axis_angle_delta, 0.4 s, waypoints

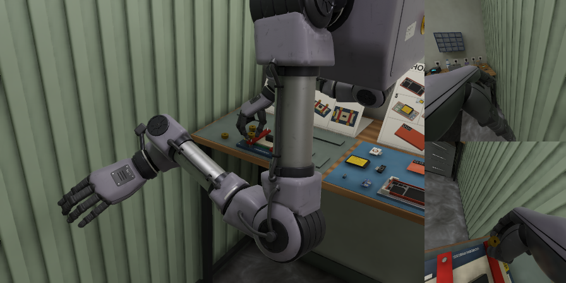R 451 -337 924, 0 0 -100, 71 70 0, 19, tips 15 30 124, 22 64 125, 5 64 125, -12 43 56, -28 40 50. L 414 364 1063, 59 17 -78, -6 -96 -26, 96, tips 15 12 123, 26 -105 124, 5 -106 125, -16 -106 122, -40 -102 103. Base. Camera -291 846 1630, 54 -70 -47, -79 -61 -1

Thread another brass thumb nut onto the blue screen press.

right position: 0.1 0.0 -0.9; rotation: 0.42 -0.87 -0.26 0.1; gripper: 0.4; thumb: 0.1 1.5 -0.4; index: -0.1 -0.7 -0.2; middle: 0.0 -0.7 -0.3; ring: 0.0 0.0 0.0; little: 0.0 0.0 0.0
left position: 0.0 0.0 0.0
base: 0.0 0.0 0.0
